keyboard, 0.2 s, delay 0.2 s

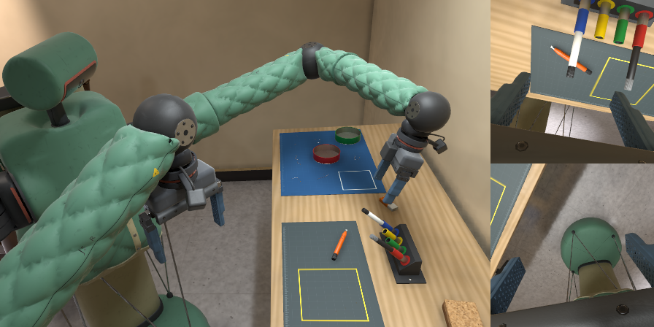R -133 429 459, 0 100 0, -75 0 -66, 110. L 290 564 730, -34 94 2, -6 0 -100, 87. Camera 759, -5 54 84, 100 9 0

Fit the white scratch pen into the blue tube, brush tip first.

L> r2
